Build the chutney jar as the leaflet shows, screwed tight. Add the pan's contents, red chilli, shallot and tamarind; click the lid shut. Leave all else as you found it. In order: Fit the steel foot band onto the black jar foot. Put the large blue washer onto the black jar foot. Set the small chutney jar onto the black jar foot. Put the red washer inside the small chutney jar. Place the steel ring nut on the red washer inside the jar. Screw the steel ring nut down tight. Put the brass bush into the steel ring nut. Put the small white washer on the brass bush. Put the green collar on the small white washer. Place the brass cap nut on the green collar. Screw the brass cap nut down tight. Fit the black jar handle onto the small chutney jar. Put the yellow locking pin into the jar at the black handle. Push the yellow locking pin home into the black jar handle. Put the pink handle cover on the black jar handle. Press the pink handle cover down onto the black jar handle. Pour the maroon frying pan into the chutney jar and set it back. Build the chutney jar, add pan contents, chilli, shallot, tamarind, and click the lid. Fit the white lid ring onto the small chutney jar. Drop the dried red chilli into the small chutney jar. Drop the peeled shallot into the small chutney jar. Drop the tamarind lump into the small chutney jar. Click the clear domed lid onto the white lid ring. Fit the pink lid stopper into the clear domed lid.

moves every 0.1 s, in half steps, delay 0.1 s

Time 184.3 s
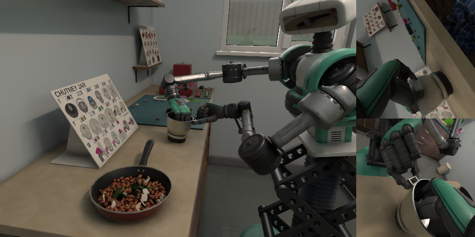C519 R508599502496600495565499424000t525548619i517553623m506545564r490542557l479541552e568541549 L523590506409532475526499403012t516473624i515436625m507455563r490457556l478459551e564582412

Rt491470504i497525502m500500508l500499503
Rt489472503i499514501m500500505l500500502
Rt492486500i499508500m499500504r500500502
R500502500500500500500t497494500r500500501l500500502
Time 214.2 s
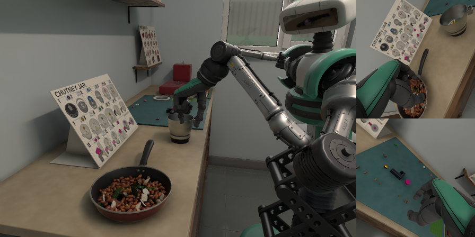C519 R543565606500600507401499517016t515525624i515570626m506543574r491540566l479539559e650529590 L512559419496600491577497437022t515479624i515427626m506457574r490460566l479461559e576558354

R542486617502526500500 L495488484512494495500
R542486617504526500500
R542486617504526500500
R542484617504526502500
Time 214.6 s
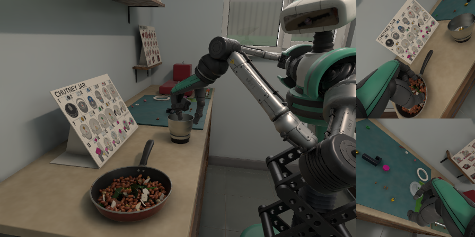C519 R552562631501600508406498535016t515525624i515570626m506543574r491540566l479539559e652528590 L511556415500600501581500441022t515479624i515427626m506457574r490460566l479461559e578558353

R542484617504526502500
R540484617504526502500
R534486600504522500500
R524490570504516500500
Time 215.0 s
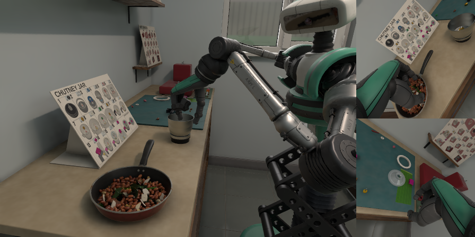C519 R561559657502600509415497552016t515525624i515570626m506543574r491540566l479539559e647528591 L511556415500600500581500441022t515479624i515427626m506457574r490460566l479461559e578558353

R516492549504512500500
R511492539502508500500
R511494535502508500500
R511496533502508500500
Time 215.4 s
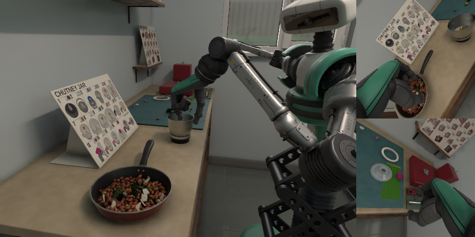C519 R565557669503599510420496560016t515525624i515570626m506543574r491540566l479539559e641527592 L511556415500600500581500441022t515479624i515427626m506457574r490460566l479461559e578558353

R513494535502508500500
R513494535502508500500 L500498500
R508496525
R503498512
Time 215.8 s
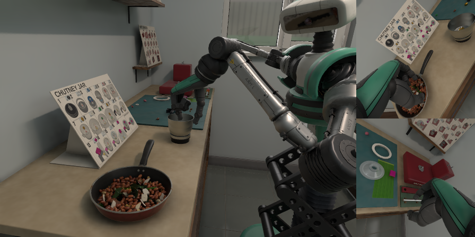C519 R568556676504599511424496565016t515525624i515570626m506543574r491540566l479539559e635527592 L511556415500600500581500441022t515479624i515427626m506457574r490460566l479461559e578558353

hold
hold
hold
hold
hold
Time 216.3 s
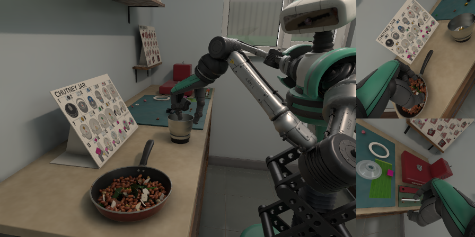C519 R568556678504599511424496565016t515525624i515570626m506543574r491540566l479539559e634526592 L511556415500600500581500441022t515479624i515427626m506457574r490460566l479461559e577558353

B499497504
B496491512
B494485520
B492480526
B490475533
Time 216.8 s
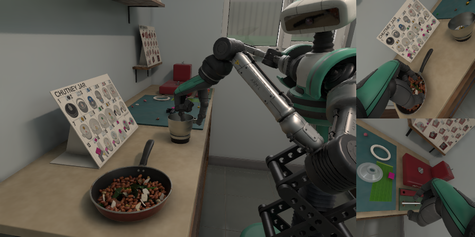C519 R563556678504599512422496563016t515525624i515570626m506543574r491540566l479539559e632527595 L514556414500600500583500444022t515479624i515427626m506457574r490460566l479461559e583558355

B488470541
B487465547
B485461552
B484457557
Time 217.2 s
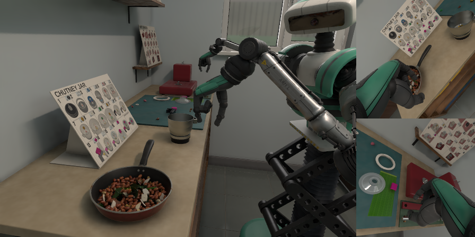C519 R545556680502599512415496553016t515525624i515570626m506543574r491540566l479539559e623526605 L527556412500600500589500453022t515479624i515427626m506457574r490460566l479461559e602558360

B483455560
B483453563
B483451565
B482450566
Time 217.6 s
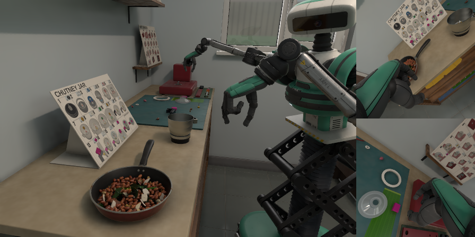C519 R518556678500599512407496538016t515525624i515570626m506543574r491540566l479539559e608526617 L547556411500600500595500470022t515479624i515427626m506457574r490460566l479461559e630558373

R498502502500502500500 B482450566
B482451565
B483453563
B483456559
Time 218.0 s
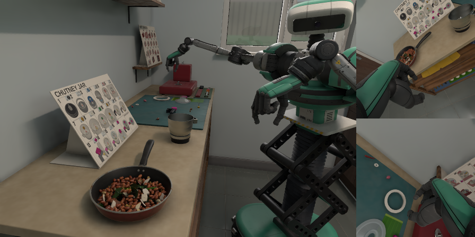C519 R489556671498599512402495520016t515525624i515570626m506543574r491540566l479539559e589526629 L569556414500600500599500489022t515479624i515427626m506457574r490460566l479461559e658558393

R500498498 B485458556
B486461551
B487466546
B488471539
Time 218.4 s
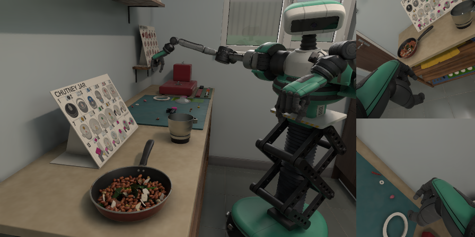C519 R465556660496599511400496503016t515525624i515570626m506543574r491540566l479539559e571526635 L587556420500600500600500505022t515479624i515427626m506457574r490460566l479461559e678558414

B490476533
B492481526
B495487518
B497492510
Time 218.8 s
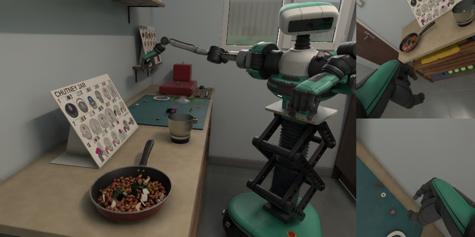C519 R452556652495599511400496493016t515525624i515570626m506543574r491540566l479539559e560526637 L597556425500600500599500516022t515479624i515427626m506457574r490460566l479461559e689558429

hold
hold
hold
hold
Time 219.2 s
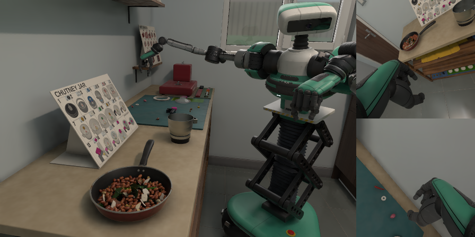C519 R450556650495599511400496491016t515525624i515570626m506543574r491540566l479539559e557527637 L599556426500600500598500517022t515479624i515427626m506457574r490460566l479461559e690558431

hold
hold
R500508500e498510498 L500508500e502506498
R500522498e496528498 L500524498e504516496
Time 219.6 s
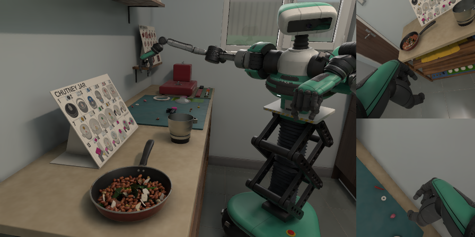C519 R450556650495599511400496491016t515525624i515570626m506543574r491540566l479539559e558527637 L599556426500600500598500517022t515479624i515427626m506457574r490460566l479461559e690558431

R498540498502500498500e496546498 L498542498502500498500e503532492
R498552498e496552500 L498552498e503542492
R498558498e500554504 L498560498e507548493
R500552498e500550504 L500554500e507546493
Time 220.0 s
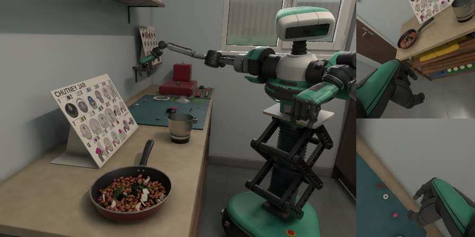C519 R449565650496599511400497491016t515525624i515570626m506543574r491540566l479539559e557535637 L599564426501600501598499517022t515479624i515427626m506457574r490460566l479461559e691563430

R500542500e500546502 L500544500e501542492
R500538500e500542502 L502538500e499540490
R502540500e500540502 L500538500e501540492
R502538500e500538502 L500536502e499538490
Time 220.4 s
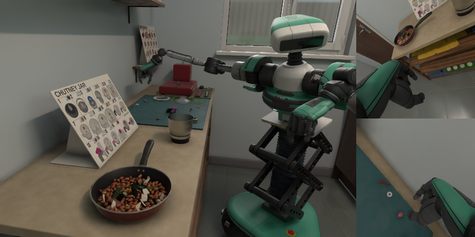C519 R449575649495599511400496491016t515525624i515570626m506543574r491540566l479539559e557545638 L599575426501600501598499517022t515479624i515427626m506457574r490460566l479461559e692573428

R500534502e502534502 L502534500e501538490
R502534500e502532502 L502534500e501538490
R502524500e502532500 L502526502500500502500e501534488
R502508502498500502500e502524500 L502510502e501520488
